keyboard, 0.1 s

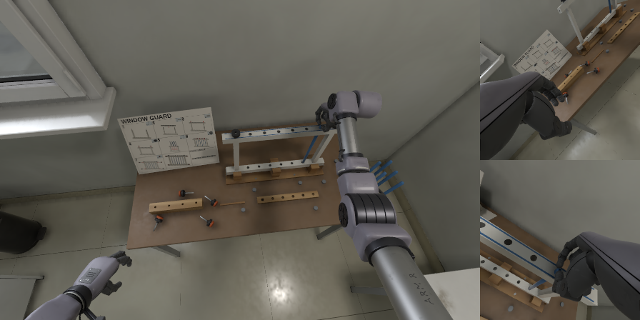R 312 641 522, -5 100 -8, -12 8 99, 0, tips 16 34 109, 22 55 110, 5 45 63, -12 43 56, -28 41 51. L -357 728 23, 1 100 0, -15 0 -99, 41, tips 15 -19 124, 23 -74 125, 5 -75 126, -11 -40 66, -27 -38 59. Base. Head -6 60. Camera 990, 0 87 50, 100 0 0

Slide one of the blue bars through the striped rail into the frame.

R> f2 x1 L> x1
